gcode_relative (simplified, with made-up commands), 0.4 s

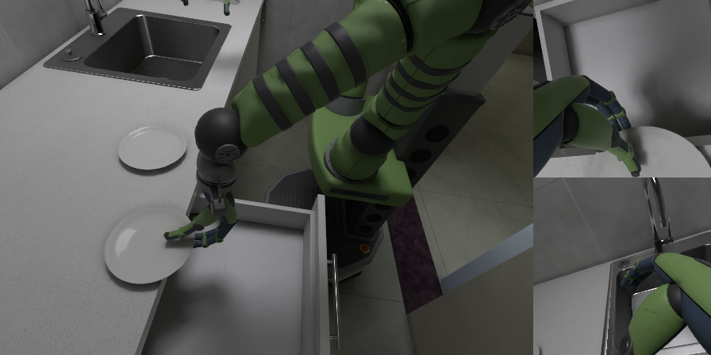R 569 -61 1114, 23 74 -63, 96 -29 1, 118, tips 15 -28 141, 23 110 144, 6 110 144. L 462 573 918, 65 27 -71, 66 27 70, 41, tips 15 -13 146, 23 -68 144, 6 -69 144. Camera 325 818 1417, -1 -65 -76, -99 -11 10

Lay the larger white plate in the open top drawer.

T1 G91 G1 X0.0 Y-0.1 Z0.0
T2 G91 G1 X0.1 Y0.0 Z0.0 A0.0 B0.0 C0.0 S1.6
T2 M100 (thumb) 3.2 -25.9 -0.7
T2 M100 (index) 0.2 16.4 0.4
T2 M100 (middle) 0.1 16.7 0.0
